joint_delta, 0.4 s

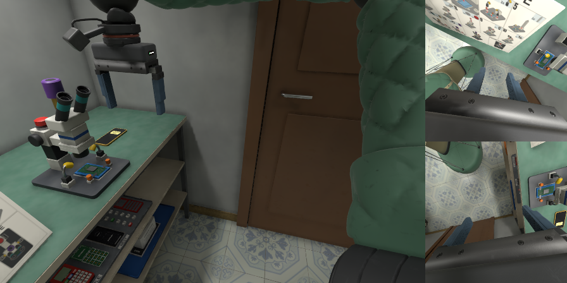R joints 141 45 -115 121 126 -85 -62, 571 -151 1132, 0 0 -100, 77 63 0, 110. L joints 126 47 -97 121 -59 94 -52, 572 144 1134, 0 0 -100, 81 -58 0, 46. Torso joints 511. Base. Camera 134 -51 1293, 70 -49 -52, -57 -82 0

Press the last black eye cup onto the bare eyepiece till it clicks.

done
